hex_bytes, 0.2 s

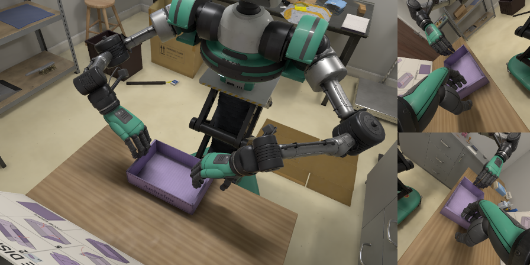R -140 617 550, 1 100 0, 88 -1 -47, 43, tips 15 19 125, 21 77 126, 4 77 127, -12 76 121, -27 78 109. L 86 616 432, -1 100 0, 89 1 -45, 44, tips 15 -19 124, 21 -78 126, 4 -76 125, -13 -76 122, -27 -78 109. Base. Camera 688, 5 71 71, 100 -8 0

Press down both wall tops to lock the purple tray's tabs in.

8117546DA78A7EC8805528007DF8007FF8108007FF83A7EA80082B80180081C8018188AE6EB87C7F97685818008238007FC7F17F77FF7F18018007DD8008007DC800800800800
